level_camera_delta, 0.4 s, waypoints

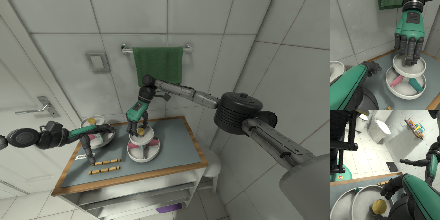R -112 383 358, -1 100 0, -61 -1 -79, 38, tips 15 20 124, 24 73 125, 6 74 125, -10 41 66, -22 39 59. L -240 390 279, 57 82 -8, -14 0 -99, 96, tips 15 28 114, 21 -120 114, 4 -122 116, -13 -122 112, -28 -118 91. Base. Camera 553, 1 60 80, 100 -1 0

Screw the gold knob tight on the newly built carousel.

R500501500500500499492t500504500i500495500m500496500r500500500l500500499 L500500500t500500500m500500500r500500500l500500500 B500500500
